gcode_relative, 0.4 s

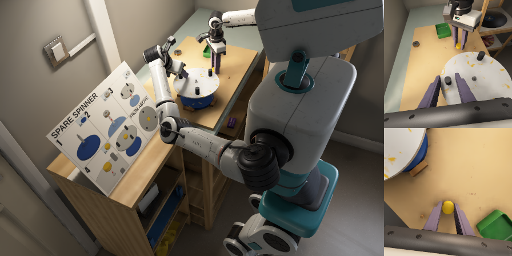R 533 -378 883, 0 0 -100, 79 -61 0, 32. L 581 -162 984, 8 -64 -77, -99 -13 0, 41. Base. Camera -69 655 1783, 40 -54 -74, -83 -55 -5

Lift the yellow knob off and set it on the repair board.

T1 G91 G1 X0.4 Y0.2 Z0.1 A0.0 B0.0 C0.0 S52.4
T2 G91 G1 X0.0 Y0.0 Z0.0 A0.0 B0.0 C0.0 S9.8
